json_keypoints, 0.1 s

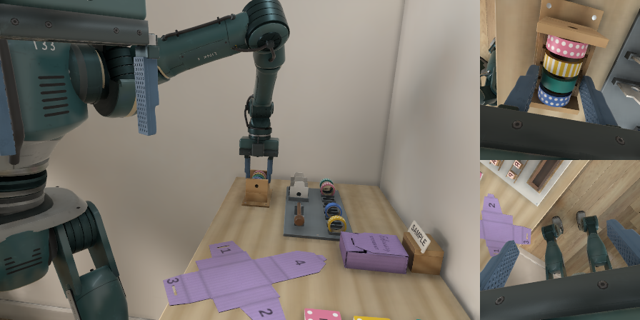R 443 -1 1131, 0 0 -100, 0 -100 0, 110. L 114 594 868, 0 0 -100, 80 60 0, 51. Base. Camera 748 -107 1186, -69 67 -27, 70 72 2
{"right": {"points": [443.5, -1.1, 1250.7, 443.4, 63.9, 1130.8, 443.4, -66.1, 1130.7]}, "left": {"points": [113.2, 593.7, 987.9, 142.2, 614.9, 867.9, 84.9, 572.4, 867.8]}, "base": [0.0, 0.0, 0.000]}

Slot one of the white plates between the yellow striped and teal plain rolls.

{"right": {"points": [443.5, -1.2, 1250.7, 443.4, 63.8, 1130.8, 443.4, -66.2, 1130.7]}, "left": {"points": [113.2, 593.8, 1012.9, 142.2, 615.0, 892.9, 84.9, 572.4, 892.8]}, "base": [-0.1, 0.0, 0.000]}
